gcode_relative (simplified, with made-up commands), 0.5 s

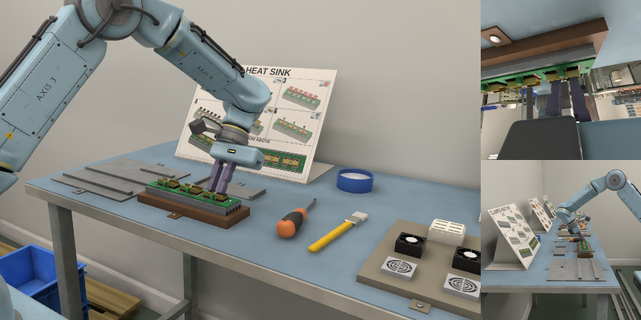R 461 -182 56, -56 1 -83, -1 -100 0, 13. Base. Camera -156 -639 335, 81 52 -28, 54 -84 2

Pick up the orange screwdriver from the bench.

G91 G1 X-0.9 Y-3.0 Z22.6 A0.0 B-1.8 C0.2 S12.9
